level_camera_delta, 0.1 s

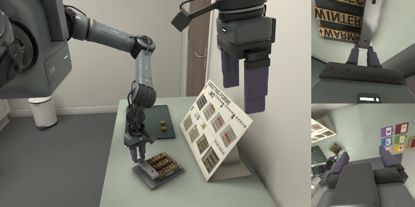R 143 165 365, 15 99 0, 5 -1 -100, 94. L -87 640 769, 0 100 0, -81 0 -58, 27. Base. Camera 697, -1 45 89, 100 2 0

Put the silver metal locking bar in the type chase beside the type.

R500500500 L500503500500500500473 B500500500
